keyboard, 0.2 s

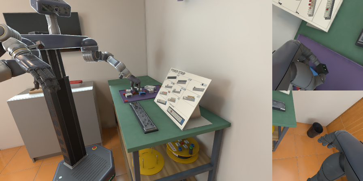R -377 141 520, 0 100 0, 94 0 -35, 96, tips 15 -12 123, 21 106 124, 4 106 125, -13 107 122, -28 104 102. L -20 371 1084, 5 98 20, -97 0 23, 9, tips 15 -30 124, 15 -63 125, 6 -45 63, -10 -43 56, -22 -42 51. Base. Camera 454, -2 33 95, 100 6 0

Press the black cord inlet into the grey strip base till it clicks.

L> a1 r4 s7 e8 x9
